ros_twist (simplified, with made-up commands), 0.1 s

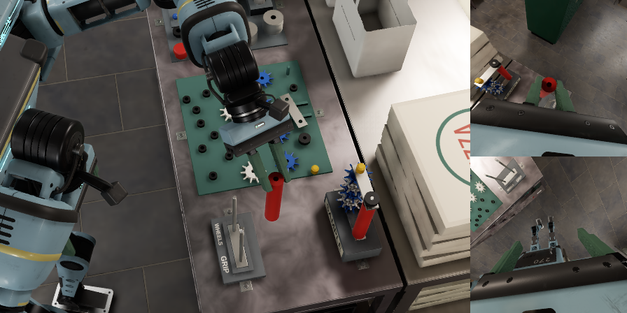R 336 -145 403, 0 0 -100, 0 -100 0, 110. L 612 22 319, 47 -52 -71, -74 -67 0, 26. Base. Camera 658 -548 1334, -10 51 -86, 98 21 0

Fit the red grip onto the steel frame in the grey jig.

right_twist: {linear: {x: 0.000, y: 0.000, z: 0.000}, angular: {x: 0.00, y: 0.00, z: 0.00}}
right_gripper: {position: 0.110}
left_twist: {linear: {x: -0.040, y: -0.059, z: -0.026}, angular: {x: 0.00, y: 0.00, z: 0.00}}
left_gripper: {position: 0.000}
cmd_vel: {linear: {x: 0.000, y: 0.000}, angular: {z: 0.00}}
